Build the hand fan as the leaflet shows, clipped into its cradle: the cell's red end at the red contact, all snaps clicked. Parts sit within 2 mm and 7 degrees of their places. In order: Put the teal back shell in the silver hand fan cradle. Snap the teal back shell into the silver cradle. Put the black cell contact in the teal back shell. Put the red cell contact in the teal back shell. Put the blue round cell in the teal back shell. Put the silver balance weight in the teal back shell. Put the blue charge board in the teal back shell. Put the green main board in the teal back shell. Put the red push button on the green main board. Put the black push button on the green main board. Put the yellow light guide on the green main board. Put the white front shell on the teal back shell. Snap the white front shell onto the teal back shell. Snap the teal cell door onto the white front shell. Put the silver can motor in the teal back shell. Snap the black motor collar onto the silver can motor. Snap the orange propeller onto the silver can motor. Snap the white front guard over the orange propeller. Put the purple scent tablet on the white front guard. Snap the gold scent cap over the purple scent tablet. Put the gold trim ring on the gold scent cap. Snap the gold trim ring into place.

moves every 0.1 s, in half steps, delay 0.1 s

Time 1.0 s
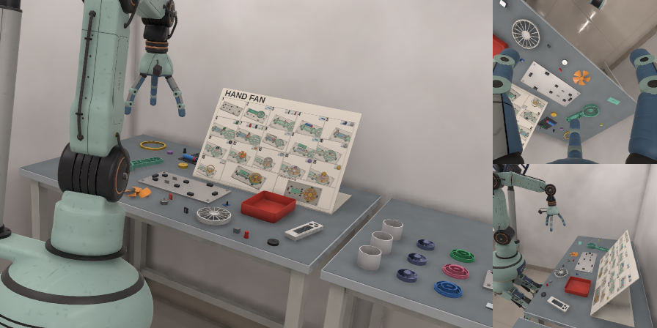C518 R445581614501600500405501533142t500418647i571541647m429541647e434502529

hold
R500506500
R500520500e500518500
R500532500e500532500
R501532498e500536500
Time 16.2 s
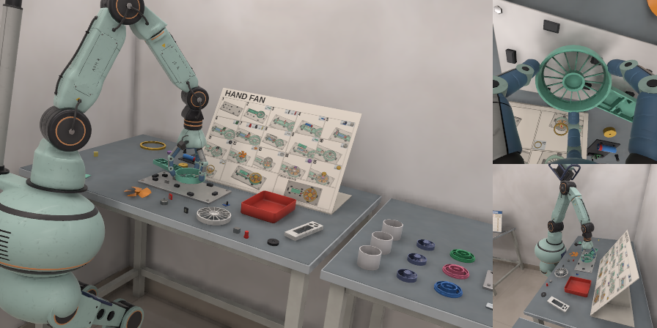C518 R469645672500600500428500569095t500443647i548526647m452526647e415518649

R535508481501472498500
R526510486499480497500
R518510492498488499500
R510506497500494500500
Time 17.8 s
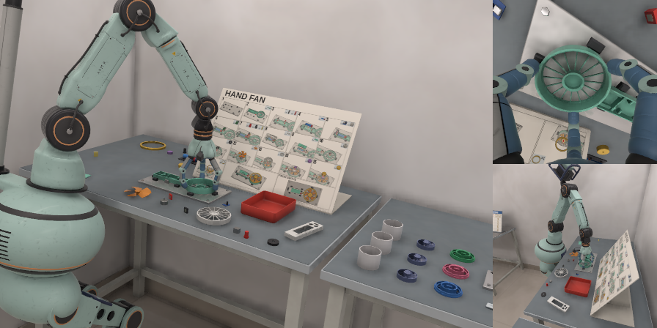C518 R477651667502600499414502550095t500442647i548525647m452525646e423521650

R500502500
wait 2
Rt500508500i491495500m509494500
Rt500503500i497498500m503498500
Rt500499500i501500500m499501500
Rt500497500i503501500m497501500
Rt500496500i504502500m497502500
hold
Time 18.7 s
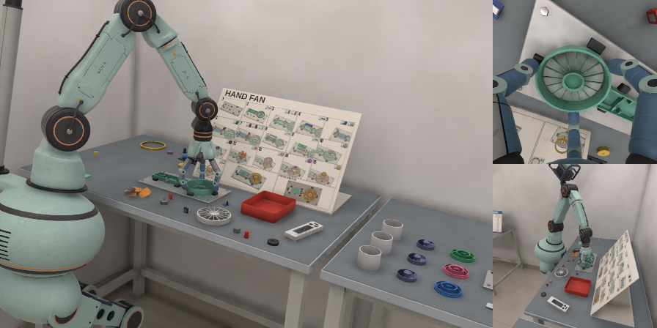C518 R477652667502600499414502550098t500441647i549526647m450527647e423522650

Rt500499500i503502500m498502500
Rt500501500i501502500m499502500
Ri500502500
R500498500
R500492500t500501500i500501500m500501500
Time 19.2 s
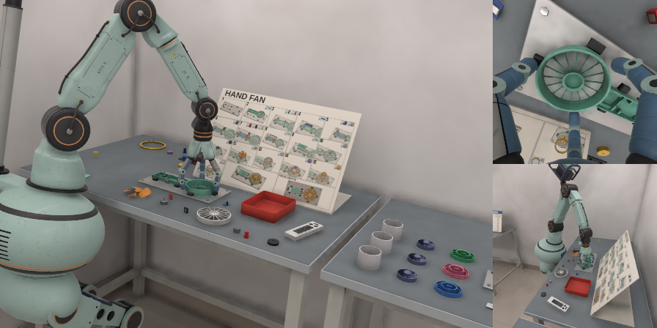C518 R477652667502600499414502550104t500439647i552529647m448529647e423522650

R500478500i500501500
R500466500
R497470501499504502500
R495480502499510502500t500506500i495497500m505497500
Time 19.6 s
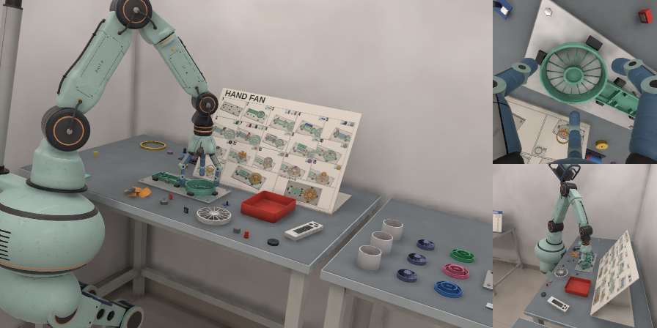C518 R477647667502600499414502550104t500440647i552530647m448530647e421520649

R492490504500516500500t500512500i490494500m510494500
R489494507500522500500i490494500m510494500
R487496508502526501500t500508500i490494500m510494500
R484498509502530501500i490494494m511494494
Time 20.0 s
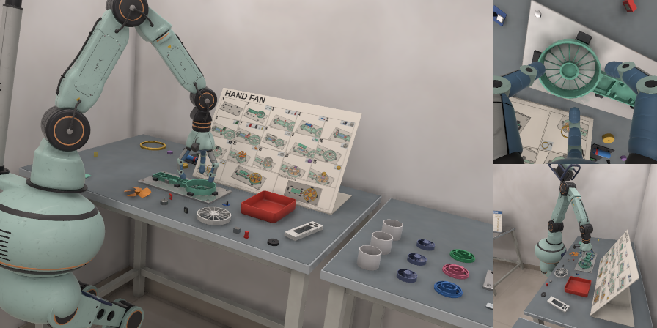C518 R475644668501600499421501562083t500450647i543525647m457525647e418519648

R484502509500530500500t500503499i490494491m511494491
R484502509500530500500t500509494i488494487m512494487
R483504511500530500500t500512490i490494490m510495490
R483504511500530500500t500512489i490495494m510495494
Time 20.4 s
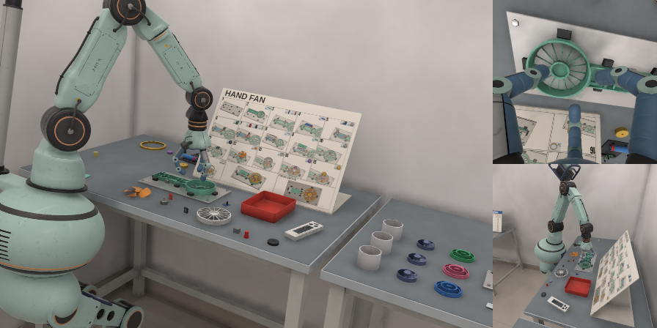C518 R471645670501600500438501578057t500458644i530517636m471517636e416518648

R483506511499530502500t500512491i495497498m504497498
R483506511501530503500i495497500m505497500
R484506509502530501500t500506497i497498500
R482508508500530500500t500504499
